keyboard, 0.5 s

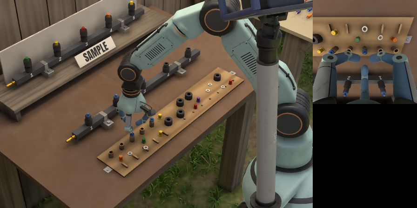R -64 1229 1308, 0 100 0, -95 0 -32, 24, tips 0 -20 132, 17 10 132, -17 10 132. Base. Camera 2109, 1 65 76, 100 -2 0

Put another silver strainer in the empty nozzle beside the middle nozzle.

> f39 w1 x1
